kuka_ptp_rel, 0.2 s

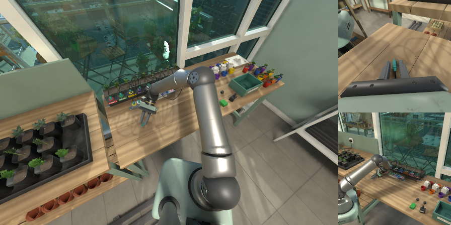R joints -15 61 36 87 13 73 49, 323 400 23, -80 18 -57, 22 98 0, 23. Torso joints 469. Base. Head 11 56. Camera 2 164 669, 55 11 -83, 20 -98 0

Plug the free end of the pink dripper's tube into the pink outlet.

PTP_REL {A1 -0.17, A2 0.56, A3 -0.23, A4 -0.18, A5 -0.12, A6 -0.32, A7 -0.25}
